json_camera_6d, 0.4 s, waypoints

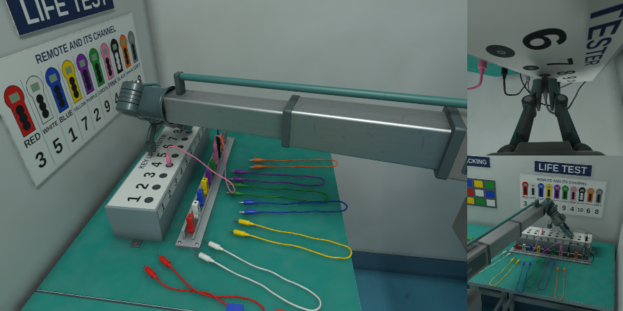R -144 -87 933, 39 18 90, -88 -24 42, 11. Base. Camera 538, -4 -85 -53
{"arm": {"position": [-0.144, -0.087, 0.933], "rotation": [-0.290, 0.955, -0.069, -0.875, -0.235, 0.422], "gripper": 0.011}, "base": [0.000, 0.000, 0.000]}

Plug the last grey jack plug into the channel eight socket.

{"arm": {"position": [-0.145, -0.086, 0.935], "rotation": [-0.294, 0.952, -0.089, -0.873, -0.229, 0.431], "gripper": 0.006}, "base": [0.000, 0.000, 0.000]}
